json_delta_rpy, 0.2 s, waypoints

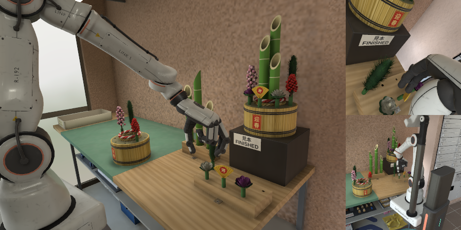R 520 -236 162, -1 1 -100, 38 -92 -2, 66, tips 21 23 177, 34 110 178, 9 110 178, -14 57 94, -30 56 85. Base. Camera -79 -586 461, 76 61 -23, 61 -79 -7

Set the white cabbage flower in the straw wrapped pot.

{"arm": {"position": {"x": 3.3, "y": -2.4, "z": -20.8}, "rotation": {"roll": -0.4, "pitch": -0.1, "yaw": -1.8}, "thumb": {"thumb_x": 0.1, "thumb_y": -0.2, "thumb_z": 0.0}, "index": {"index_x": 0.0, "index_y": 0.1, "index_z": 0.0}, "ring": {"ring_x": 0.0, "ring_y": 0.0, "ring_z": -0.1}, "little": {"little_x": 0.4, "little_y": 0.0, "little_z": 0.2}}}
